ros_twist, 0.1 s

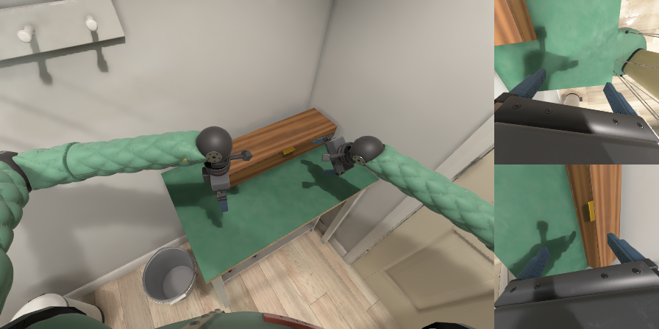R 707 -258 181, 55 34 -76, 65 40 65, 110. L 516 93 219, 0 0 -100, -98 -21 0, 110. Base. Head 2 50. Camera 139 1 812, 64 2 -77, 3 -100 0

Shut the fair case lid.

right_twist: {linear: {x: -0.039, y: -0.044, z: 0.039}, angular: {x: -0.15, y: 0.17, z: -0.02}}
right_gripper: {position: 0.110}
left_twist: {linear: {x: 0.000, y: 0.000, z: 0.000}, angular: {x: 0.00, y: 0.00, z: 0.00}}
left_gripper: {position: 0.110}
cmd_vel: {linear: {x: 0.000, y: 0.000}, angular: {z: 0.00}}
head: {pan: 0.00, tilt: 0.00}
